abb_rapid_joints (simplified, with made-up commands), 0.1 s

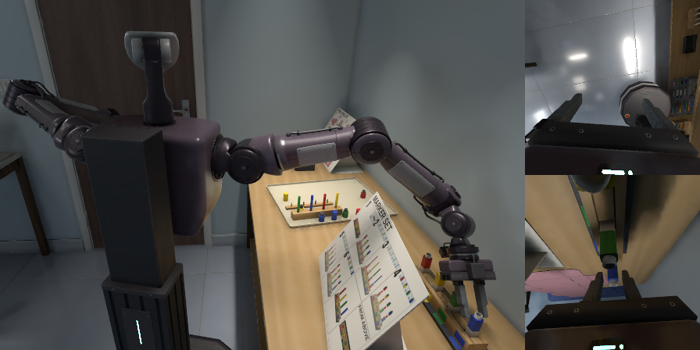R joints -3 108 -72 60 -60 23 -137, -40 -805 100, -63 -15 -77, 23 -97 0, 33. L joints -35 116 18 114 -64 12 128, 404 380 94, 0 0 -100, 0 -100 0, 110. Torso joints 672. Base. Camera -693 -390 706, 90 15 -41, 17 -98 2
T_ROB_R: MoveAbsJ [-3.0,108.2,-72.4,59.9,-60.1,22.8,-136.8], v10, fine, tool0;
T_ROB_R: g_MoveTo 33.3;
T_ROB_L: MoveAbsJ [-34.7,116.0,18.2,113.6,-64.0,11.9,128.2], v10, fine, tool0;
T_ROB_L: g_MoveTo 110.0;
Set_torso [672.0];
Set_base [0.0,0.0,0.0];

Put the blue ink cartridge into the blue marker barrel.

T_ROB_R: MoveAbsJ [-3.7,111.1,-69.7,61.8,-62.8,23.2,-137.6], v150, fine, tool0;
